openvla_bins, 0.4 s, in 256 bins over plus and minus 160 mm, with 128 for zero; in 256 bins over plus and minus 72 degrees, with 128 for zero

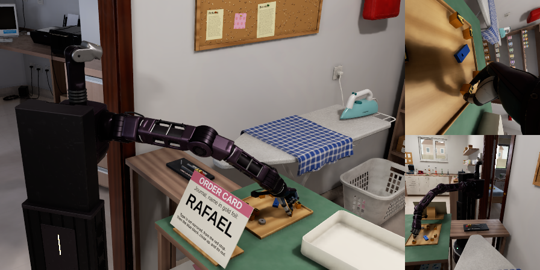R 326 280 1699, 40 90 19, 39 -35 85, 9, tips 12 24 105, 13 55 105, 5 37 62, -8 33 55, -18 33 50. Base. Camera 1805, 3 -92 -40

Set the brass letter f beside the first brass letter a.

127 111 122 128 127 128 0 129 134 126 129 121 126 128 128 125 128 128 126 129 128 126 128 128 128
